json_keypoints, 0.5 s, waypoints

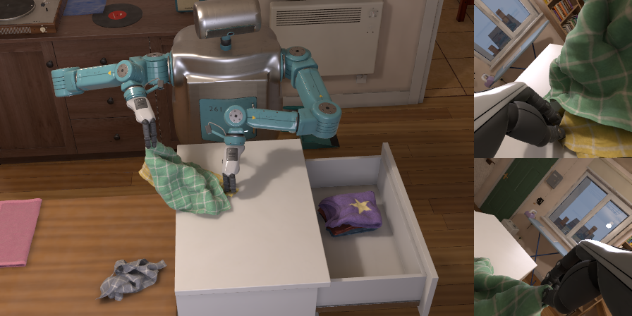R 507 -231 412, 36 10 -93, 90 24 37, 0, tips 15 33 123, 21 45 124, 4 44 124. L 506 -9 226, 3 0 -100, -100 9 -3, 0, tips 15 -39 125, 22 -51 126, 4 -49 125. Base. Camera 1986 -29 1600, -76 2 -65, 5 100 -2
{"right": {"points": [463.5, -242.1, 523.2, 497.7, -233.0, 408.1, 515.7, -228.3, 415.5], "thumb": [15.2, 32.5, 123.4], "index": [21.1, 45.4, 123.8], "middle": [4.2, 44.2, 124.1]}, "left": {"points": [502.5, -8.2, 345.7, 495.8, -7.8, 225.4, 515.7, -9.6, 226.0], "thumb": [14.8, -38.9, 125.0], "index": [22.5, -51.1, 125.8], "middle": [3.8, -49.4, 124.8]}, "base": [0.0, 0.0, 0.000]}

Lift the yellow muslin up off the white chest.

{"right": {"points": [464.1, -243.8, 526.0, 498.3, -234.8, 410.9, 516.3, -230.0, 418.4], "thumb": [16.2, 38.1, 122.4], "index": [20.0, 41.4, 122.3], "middle": [4.4, 43.6, 123.2]}, "left": {"points": [504.9, 39.6, 356.3, 496.6, 27.4, 236.7, 516.5, 25.7, 237.2], "thumb": [16.1, -51.7, 121.1], "index": [20.4, -42.6, 122.7], "middle": [4.1, -46.9, 124.0]}}
